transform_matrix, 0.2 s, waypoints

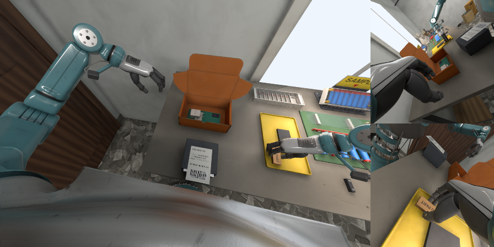R 361 -314 820, 0 0 -100, 10 100 0, 28, tips 15 25 125, 21 67 126, 4 68 126. L 480 212 951, 4 -20 -98, -17 96 -21, 46, tips 15 -16 124, 21 -77 125, 4 -78 125. Base. Camera 151 14 1303, 50 10 -86, 20 -98 0
right matrix: -0.995 0.096 -0.003 0.361 0.096 0.995 0.004 -0.314 0.003 0.004 -1.000 0.820; gripper: 0.028; thumb: 0.015 0.025 0.125; index: 0.021 0.067 0.126; middle: 0.004 0.068 0.126
left matrix: -0.984 -0.175 0.039 0.480 -0.179 0.963 -0.203 0.212 -0.002 -0.207 -0.978 0.951; gripper: 0.046; thumb: 0.015 -0.016 0.124; index: 0.021 -0.077 0.125; middle: 0.004 -0.078 0.125
base: 0.000 0.000 0.000

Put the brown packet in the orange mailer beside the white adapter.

right gripper: 0.012; thumb: 0.015 0.034 0.123; index: 0.021 0.062 0.124; middle: 0.005 0.066 0.125
left index: 0.021 -0.078 0.125
